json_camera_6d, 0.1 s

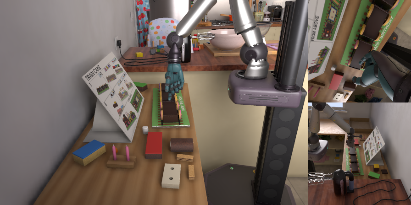R 61 -38 1003, -20 82 -53, 22 57 79, 30, tips 15 15 125, 15 78 125, 6 43 74, -10 40 66, -22 40 59. Base. Camera 494, -4 -91 -40
{"arm": {"position": [0.061, -0.038, 1.003], "rotation": [-0.954, -0.038, 0.298, 0.225, 0.569, 0.791], "gripper": 0.030, "thumb": [0.015, 0.015, 0.125], "index": [0.015, 0.078, 0.125], "middle": [0.006, 0.043, 0.074], "ring": [-0.010, 0.040, 0.066], "little": [-0.022, 0.040, 0.059]}, "base": [0.000, 0.000, 0.000]}

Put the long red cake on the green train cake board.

{"arm": {"position": [0.054, -0.026, 0.982], "rotation": [-0.994, -0.050, 0.096, 0.059, 0.495, 0.867], "gripper": 0.030, "thumb": [0.015, 0.015, 0.125], "index": [0.015, 0.078, 0.125], "middle": [0.006, 0.043, 0.074], "ring": [-0.010, 0.040, 0.065], "little": [-0.021, 0.039, 0.059]}, "base": [0.000, 0.000, 0.000]}
